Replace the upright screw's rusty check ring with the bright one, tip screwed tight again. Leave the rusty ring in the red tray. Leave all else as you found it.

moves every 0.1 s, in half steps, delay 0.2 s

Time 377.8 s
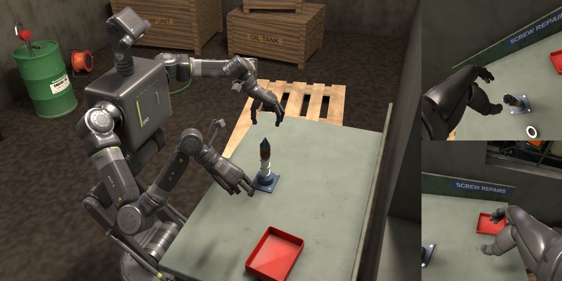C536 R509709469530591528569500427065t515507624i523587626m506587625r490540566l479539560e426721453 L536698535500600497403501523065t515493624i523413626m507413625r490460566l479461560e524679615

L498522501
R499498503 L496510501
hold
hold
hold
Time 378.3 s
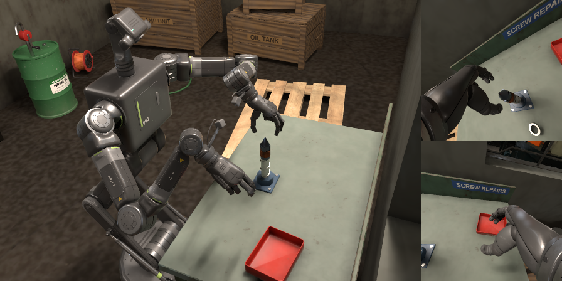C536 R509709470530591528569500427065t515507624i523587626m506587625r490540566l479539560e427721453 L536705535500600500403500524065t515493624i523413626m507413625r490460566l479461560e524679616

hold
L498496501
R496496501 L499494503
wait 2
L496498501
hold
L498500501500502500500t500496500i500503500m500504500
L498504501500506500500t500495500i500504500m500505500
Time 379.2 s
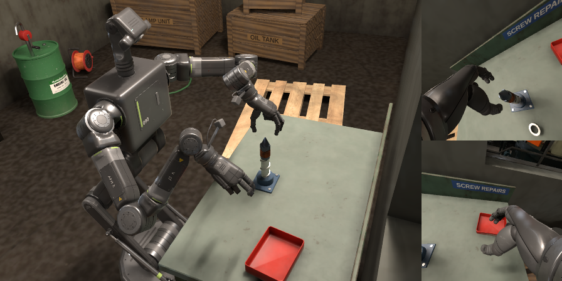C536 R509709470530591528569500427065t515507624i523587626m506587625r490540566l479539560e427721453 L536704535500600500403500524065t515493624i523413626m507413625r490460566l479461560e524679616

L498512501500512500500t500495500i500504500m500505500
L499520503500518500500t500499500i500501500m500501500
L499526503500524500500t500489499i500505500m499506499r500499499l500500499
L498532501499530498500t500499500i500502500m500501500r500499500l500499500
L500536500499534498500r500500501
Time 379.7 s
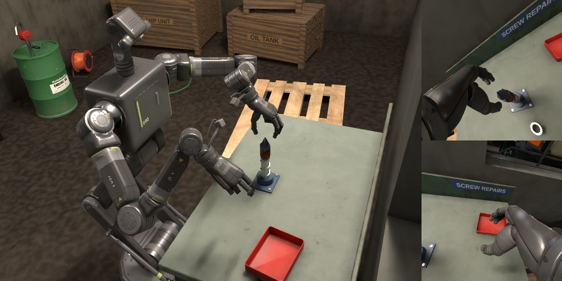C536 R509709470530591528569500427065t515507624i523587626m506587625r490540566l479539560e427721453 L536709535499600500407499536052t515486624i523418626m506419625r490460565l479461559e523681620

L500540500500534500500t500504500l500500501
L498536501500532500500
L499532503500530500500
L498526501498524501500
L500518500498518501500
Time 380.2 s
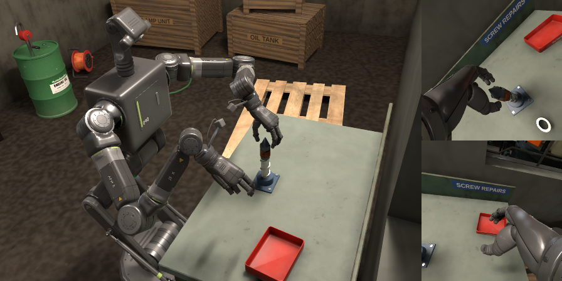C536 R509709470530591528569500427065t515507624i523587626m506587625r490540566l479539560e427721453 L536719535500600501422500562052t515487624i523419626m507420625r490460566l478461560e521686628

L498510501500522500500
L498504501500544500500e494490527
L498500501500568500500
L499498503500586500500
L498498501498592501500
